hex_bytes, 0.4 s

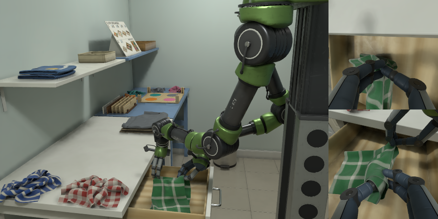R 61 664 1174, -75 66 -5, -16 -12 98, 0, tips 0 -5 142, 12 7 145, -12 6 145. L -55 664 1199, -21 91 -35, 19 39 90, 0, tips 0 4 142, 12 -5 144, -12 -6 144. Base. Camera 1451, -1 28 96, 100 3 0

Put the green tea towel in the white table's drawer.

6BB90F8797E377B8B8FFF8008008008008008008008008007EB9A088C8B37F281BFFF800800800800800800800800800800800800
